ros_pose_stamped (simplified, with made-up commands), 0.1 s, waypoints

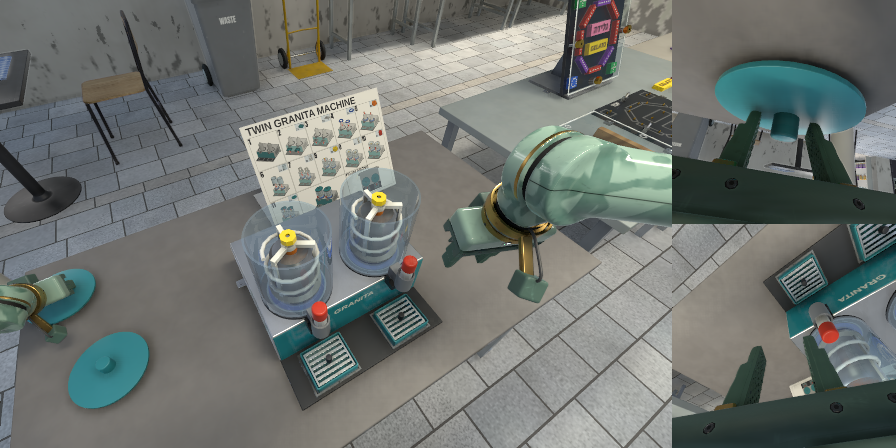R 429 -196 266, 25 4 -97, -16 99 1, 41. L 503 626 30, 57 38 -73, -55 83 0, 48. Base. Head 0 49. Camera 152 0 656, 66 0 -75, 0 -100 0
right_pose: {position: {x: 0.4292, y: -0.1955, z: 0.2665}, orientation: {x: -0.077, y: 0.989, z: 0.013, w: 0.128}}
right_gripper: {position: 0.0410}
left_pose: {position: {x: 0.5026, y: 0.6265, z: 0.0301}, orientation: {x: -0.267, y: 0.891, z: 0.105, w: 0.351}}
left_gripper: {position: 0.0483}
base: {forward: 0.0000, left: 0.0000, turn_left: 0.000}
head: {pan: 0.000, tilt: 0.850}

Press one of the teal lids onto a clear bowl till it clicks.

right_pose: {position: {x: 0.4299, y: -0.1953, z: 0.2665}, orientation: {x: -0.077, y: 0.989, z: 0.013, w: 0.127}}
left_pose: {position: {x: 0.5017, y: 0.6260, z: 0.0299}, orientation: {x: -0.267, y: 0.891, z: 0.106, w: 0.350}}
base: {forward: 0.0001, left: 0.0004, turn_left: -0.001}
head: {pan: -0.001, tilt: 0.850}
